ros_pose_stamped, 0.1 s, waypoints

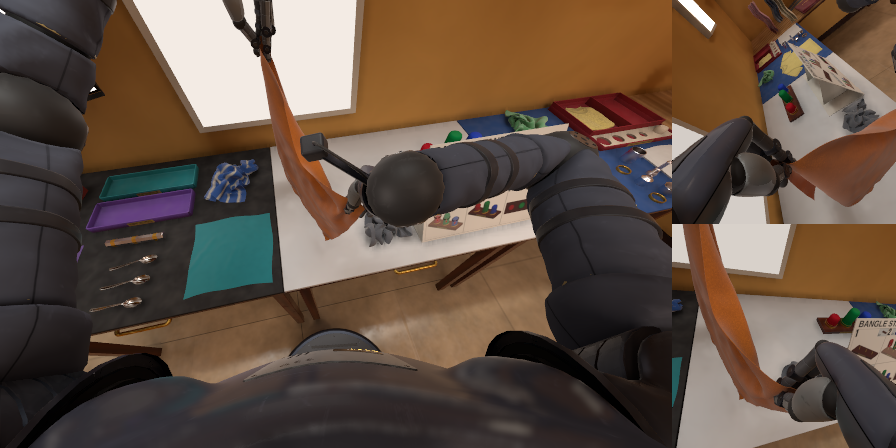R 378 -43 1074, 8 33 -94, 92 -40 -6, 0, tips 13 45 124, 22 49 125, 4 50 127, -13 47 121, -27 49 109. L 623 109 1243, 1 -3 -100, -24 97 -3, 0, tips 15 -52 121, 23 -55 127, 5 -39 121, -12 -47 122, -28 -49 109. Base. Head -3 58. Camera 119 -4 1428, 53 -3 -85, -5 -100 0
right_pose: {position: {x: 0.3779, y: -0.0431, z: 1.0739}, orientation: {x: -0.826, y: -0.537, z: -0.123, w: 0.117}}
right_gripper: {position: 0.0000}
right_thumb: {thumb_x: 0.0131, thumb_y: 0.0446, thumb_z: 0.1238}
right_index: {index_x: 0.0218, index_y: 0.0493, index_z: 0.1254}
right_middle: {middle_x: 0.0041, middle_y: 0.0505, middle_z: 0.1267}
right_ring: {ring_x: -0.0128, ring_y: 0.0471, ring_z: 0.1213}
right_little: {little_x: -0.0274, little_y: 0.0489, little_z: 0.1090}
left_pose: {position: {x: 0.6231, y: 0.1092, z: 1.2431}, orientation: {x: -0.120, y: 0.993, z: -0.014, w: 0.004}}
left_gripper: {position: 0.0000}
left_thumb: {thumb_x: 0.0149, thumb_y: -0.0516, thumb_z: 0.1212}
left_index: {index_x: 0.0230, index_y: -0.0546, index_z: 0.1269}
left_middle: {middle_x: 0.0047, middle_y: -0.0394, middle_z: 0.1207}
left_ring: {ring_x: -0.0123, ring_y: -0.0472, ring_z: 0.1220}
left_little: {little_x: -0.0277, little_y: -0.0493, little_z: 0.1092}
base: {forward: 0.0000, left: 0.0000, turn_left: 0.000}
head: {pan: -0.054, tilt: 1.012}

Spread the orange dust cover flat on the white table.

right_pose: {position: {x: 0.3553, y: -0.0458, z: 1.0878}, orientation: {x: -0.841, y: -0.532, z: -0.047, w: 0.086}}
right_thumb: {thumb_x: 0.0209, thumb_y: 0.0839, thumb_z: 0.0984}
right_index: {index_x: 0.0179, index_y: 0.0242, index_z: 0.1119}
right_middle: {middle_x: 0.0052, middle_y: 0.0347, middle_z: 0.1181}
right_little: {little_x: -0.0271, little_y: 0.0490, little_z: 0.1087}
left_pose: {position: {x: 0.6337, y: 0.0832, z: 1.2180}, orientation: {x: -0.120, y: 0.993, z: -0.007, w: 0.005}}
left_thumb: {thumb_x: 0.0213, thumb_y: -0.0825, thumb_z: 0.1006}
left_index: {index_x: 0.0184, index_y: -0.0255, index_z: 0.1127}
left_middle: {middle_x: 0.0056, middle_y: -0.0352, middle_z: 0.1184}
left_little: {little_x: -0.0275, little_y: -0.0498, little_z: 0.1092}
base: {forward: 0.0003, left: 0.0000, turn_left: 0.000}
head: {pan: -0.048, tilt: 1.011}
